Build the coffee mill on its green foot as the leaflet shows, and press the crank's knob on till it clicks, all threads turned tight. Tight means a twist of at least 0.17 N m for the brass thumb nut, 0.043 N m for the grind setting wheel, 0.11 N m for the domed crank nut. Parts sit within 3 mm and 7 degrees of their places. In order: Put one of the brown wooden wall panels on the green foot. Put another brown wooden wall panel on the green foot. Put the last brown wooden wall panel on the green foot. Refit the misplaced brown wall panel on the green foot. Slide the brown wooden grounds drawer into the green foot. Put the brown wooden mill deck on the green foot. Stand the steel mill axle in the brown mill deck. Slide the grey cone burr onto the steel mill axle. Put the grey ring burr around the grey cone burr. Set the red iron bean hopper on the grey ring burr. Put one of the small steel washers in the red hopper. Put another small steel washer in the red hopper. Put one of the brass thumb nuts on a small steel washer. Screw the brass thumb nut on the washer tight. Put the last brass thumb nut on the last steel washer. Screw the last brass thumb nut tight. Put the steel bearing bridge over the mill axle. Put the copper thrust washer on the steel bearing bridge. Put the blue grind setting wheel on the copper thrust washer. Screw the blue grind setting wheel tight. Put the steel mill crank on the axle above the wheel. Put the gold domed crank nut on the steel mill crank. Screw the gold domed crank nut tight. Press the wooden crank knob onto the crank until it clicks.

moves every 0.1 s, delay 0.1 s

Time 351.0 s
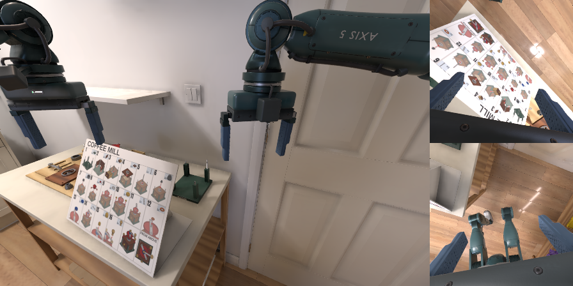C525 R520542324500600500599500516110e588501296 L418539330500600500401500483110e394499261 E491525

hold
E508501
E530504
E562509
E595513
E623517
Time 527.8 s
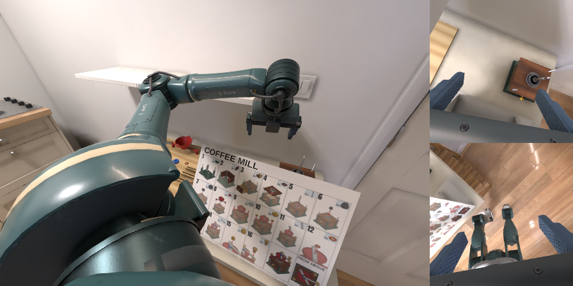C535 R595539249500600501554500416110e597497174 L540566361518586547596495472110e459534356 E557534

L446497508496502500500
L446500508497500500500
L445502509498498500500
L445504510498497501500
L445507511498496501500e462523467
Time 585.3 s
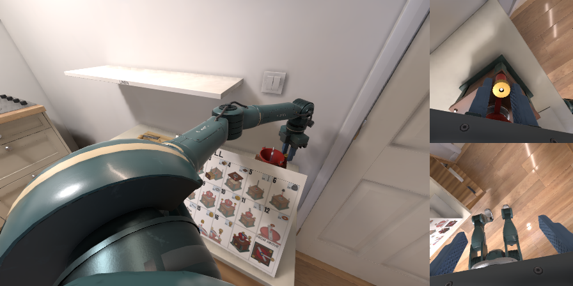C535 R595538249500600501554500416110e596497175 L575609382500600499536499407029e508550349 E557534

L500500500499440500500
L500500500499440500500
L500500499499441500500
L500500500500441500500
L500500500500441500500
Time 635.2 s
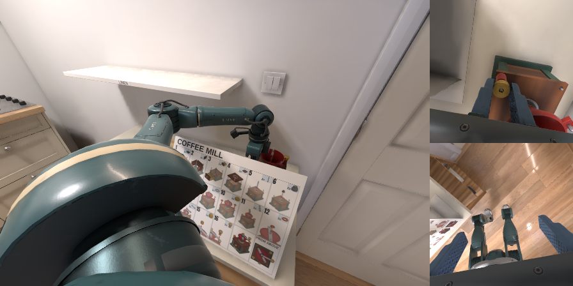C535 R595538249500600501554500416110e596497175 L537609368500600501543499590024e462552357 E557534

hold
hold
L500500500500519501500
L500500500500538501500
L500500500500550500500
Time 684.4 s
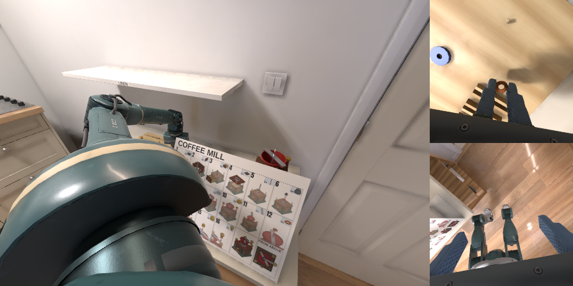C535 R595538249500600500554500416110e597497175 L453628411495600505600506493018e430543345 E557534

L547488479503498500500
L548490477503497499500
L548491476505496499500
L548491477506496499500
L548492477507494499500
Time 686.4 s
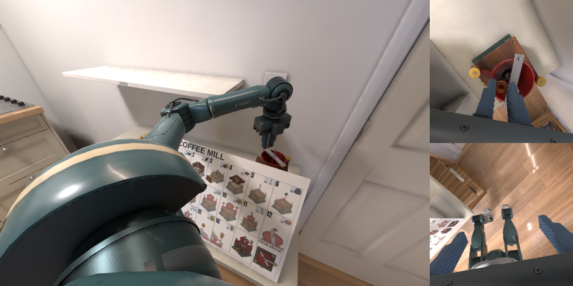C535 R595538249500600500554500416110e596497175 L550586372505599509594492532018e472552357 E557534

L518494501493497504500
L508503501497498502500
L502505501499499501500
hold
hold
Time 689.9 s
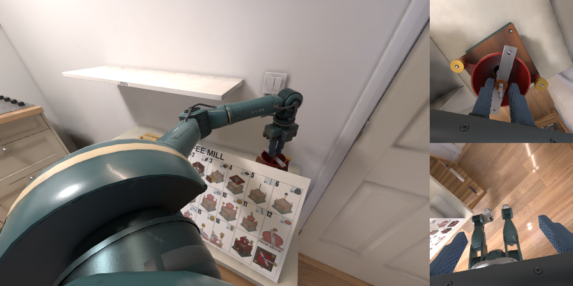C535 R595538249500600500554500416110e596497174 L557596373499600500593501536024e485555356 E557534

L497479500502500500500
L490485502505500499500
L480491505510500498518
L468501507514500498500
L458510509517500499500
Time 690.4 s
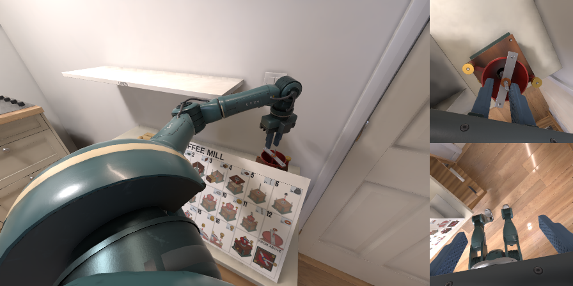C535 R595538249500600500554500416110e596497175 L551588374501599511593495536030e480552357 E557534

L454521509516500503500
L454529509513499506500
L456534509509499508500
L456535509505499508500
L456534510501499508500
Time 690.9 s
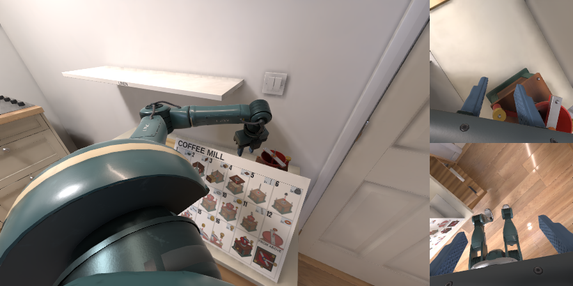C535 R595538249500600501554500416110e597497175 L527601379493594535594494535042e457553356 E557534

L455531512499498507500
L453527514496498505500
L452522516494499502500
L452517518492500500500
L452514520490500499500
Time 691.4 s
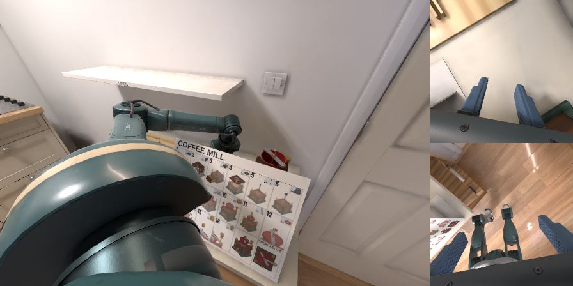C535 R595538249500600501554500416110e597497174 L502616386484594529593504537042e441549351 E557534

L452512521490500498500
L452511522491500497500
L452511523492500497500
L453511523493500496500
L454511524495500496500
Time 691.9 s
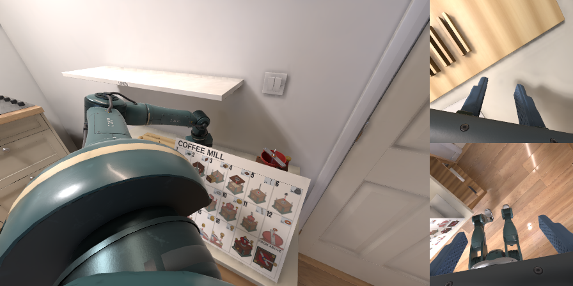C535 R595538249500600501554500416110e597497175 L476623398489599512593506536042e430542345 E557534

L453511524496500496500e494500496
L453510524496500496500
L453509523496500496500
L452508522497501497500
L451507521497501498500
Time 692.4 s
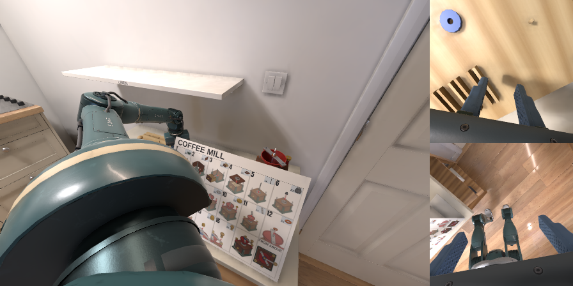C535 R595538249500600501554500416110e596497175 L450627410497600504593501536042e428541343 E557534

L449505518497500499500
L450504513497500499500
L459503508
L470502505
L484501503
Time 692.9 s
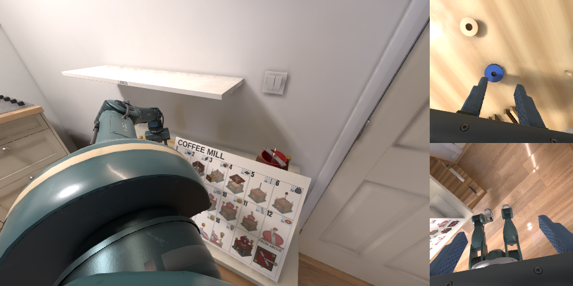C535 R595538249500600501554500416110e596497175 L426629417501600499594500535042e434547347 E557534

hold
L500500500
hold
hold
L500508500
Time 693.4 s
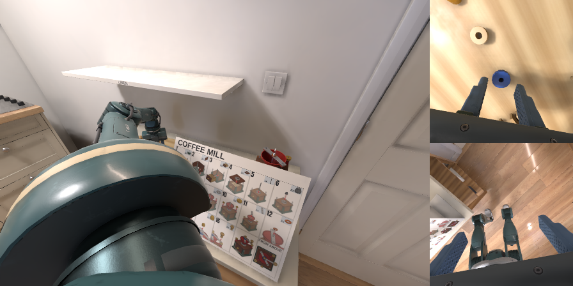C535 R595538249500600501554500416110e596497175 L424630417500600499594500535042e435549348 E557534

L500516500
L500518500
L499514500
L499507500e508504503
L500502500e505500502
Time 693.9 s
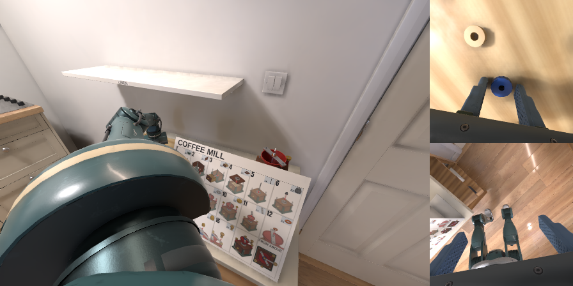C535 R595538249500600501554500416110e596497175 L423637417500600499594500535042e438554349 E557534

hold
L500501500500500501460
L500500500500500500460
L500500500500500500465
hold
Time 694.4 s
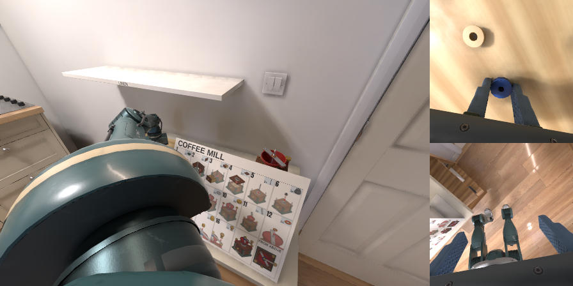C535 R595538249500600500554500416110e597497174 L424637417500600500594500535031e440554350 E557534

hold
hold
L501492500
L503485499
L510484496499498501500
L520488494499496501500
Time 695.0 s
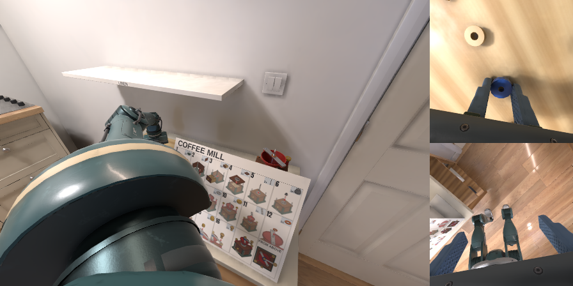C535 R595538249500600500554500416110e597497174 L424634417499600500594501535031e437551349 E557534

L533489491499495502500
L543488487499494503500
L549487484500493504500
L551489483501492504500
L551491482501492504500
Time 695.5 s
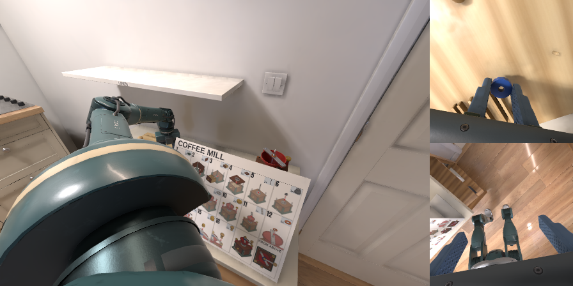C535 R595538249500600500554500416110e597497175 L442628411494600498590506544031e430544345 E557534

L550493481502492504500
L550494481504492504500
L550494480505493504500
L550494479505493504500
L549494478506494503500
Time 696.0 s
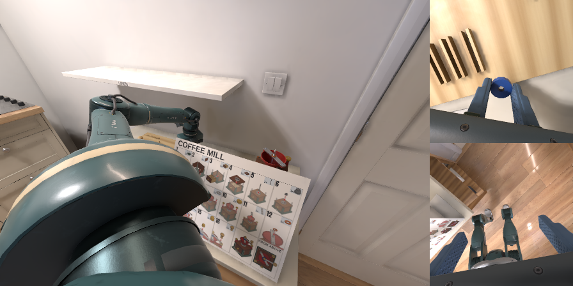C535 R595538249500600500554500416110e597497175 L469624402486599503582510557031e432544346 E557534

L549494477507495502500
L548493476508496501500
L547492476508497500500
L546490475509498499500
L546487474509498498500
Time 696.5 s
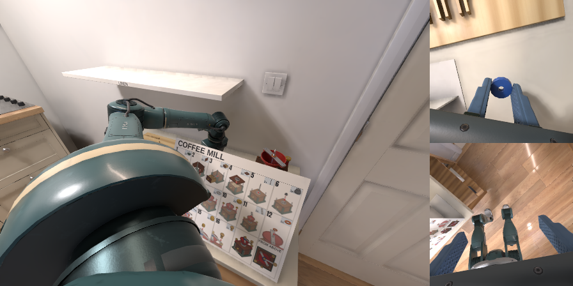C535 R595538249500600500554500416110e596497175 L495620390481597516576504564031e440548350 E557534

L546485474508497496500
L545480476507495494500e524505508
L544476478505492492500e526500508
L543470481501487489500e526498507
L542466485497484487500e526499506
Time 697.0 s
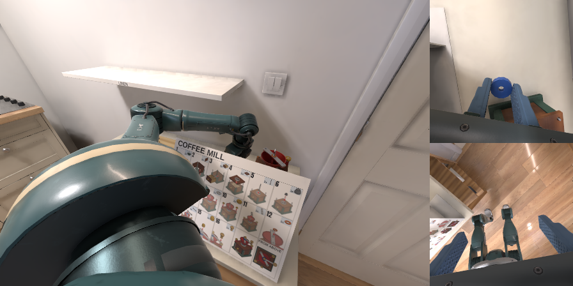C535 R595538249500600500554500416110e597497175 L520611377488595529571488570031e452551355 E557534

L541464490494482488500
L541463494491482490500
L542463498489484493500
L541466500488487496500
L537471501489491498500
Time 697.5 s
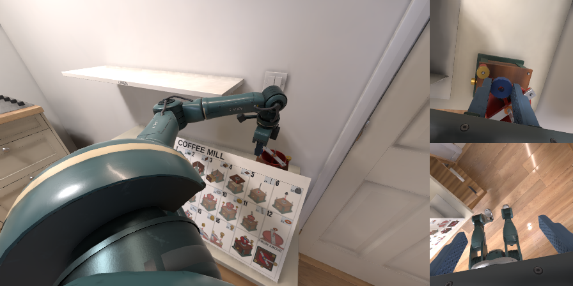C535 R595538249500600501554500416110e596497175 L543591372499599515542487590031e470549357 E557534

L531479502491495500500
L520490502494497500500
L510500501497498500500
L503503501
hold
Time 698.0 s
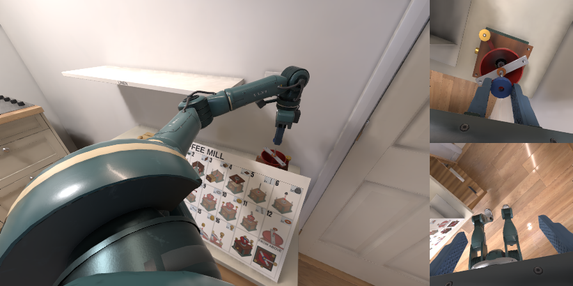C535 R595538249500600500554500416110e596497175 L556582373499600500533500595031e486547357 E557534

hold
hold
L500507500
L500513500500500501500
L500515500
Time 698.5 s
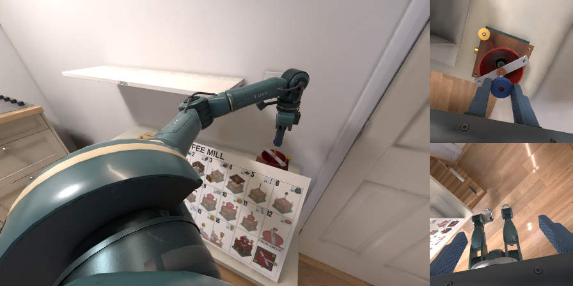C535 R595538249500600501554500416110e596497175 L557584373499600500533500595031e486547357 E557534

L500513500
L499513500
L500514500
L500513500
L500510500
